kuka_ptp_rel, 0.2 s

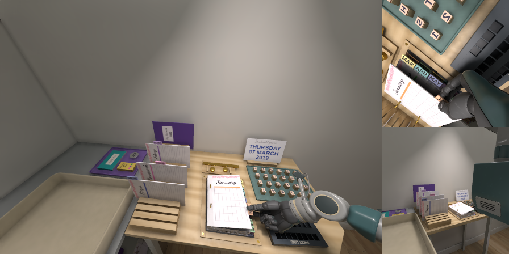R joints 62 95 -89 123 115 -43 104, 371 -225 64, 18 95 -26, 8 -27 -96, 1, tips 15 39 125, 23 56 126, 7 54 126, -10 43 56, -22 42 51. Torso joints 619. Base. Camera 140 -5 581, 84 0 -55, 0 -100 0

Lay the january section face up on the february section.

PTP_REL {A1 0.00, A2 -0.01, A3 0.01, A4 0.02, A5 -0.04, A6 0.00, A7 0.05}
GRIP(4.3)
SET_thumb({thumb_x 0.0, thumb_y -2.1, thumb_z -0.7})
SET_index({index_x 0.1, index_y 2.5, index_z -0.8})
SET_middle({middle_x 0.1, middle_y 2.1, middle_z -0.7})
